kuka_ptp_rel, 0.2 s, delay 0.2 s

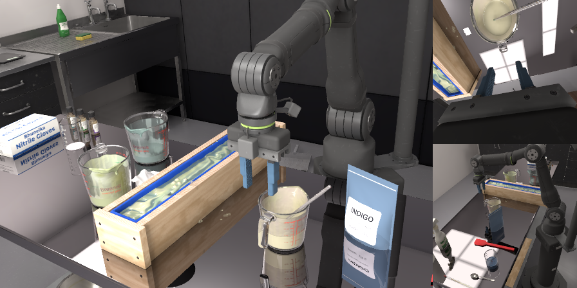R joints -47 28 71 0 81 4, 404 410 191, 0 0 -100, -67 74 0, 46. Camera 602 1174 656, -14 -89 -43, -98 19 -7

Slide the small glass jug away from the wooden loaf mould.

PTP_REL {A1 -0.01, A2 0.01, A3 -0.13, A4 0.00, A5 0.12, A6 0.01}
